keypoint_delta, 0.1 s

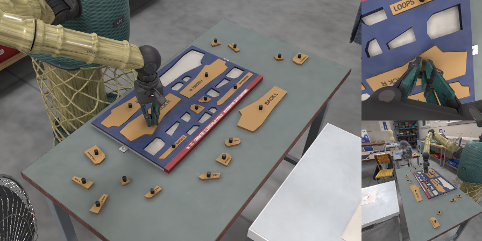R -104 964 983, 0 100 0, -95 0 -31, 11. Base. Camera 996, 0 71 71, 100 1 0

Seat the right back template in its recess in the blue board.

R500504500491501497511501503 B500500500
